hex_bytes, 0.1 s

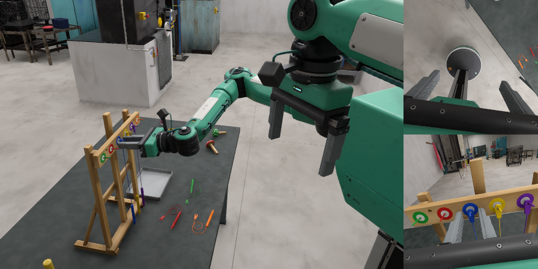R -243 497 818, -97 14 20, 20 1 98, 28. L 159 261 414, 0 100 0, -45 0 89, 110. Camera 914, 0 50 87, 100 -1 0

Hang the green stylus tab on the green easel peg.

8008017EA800800800BE6800800800800800800000
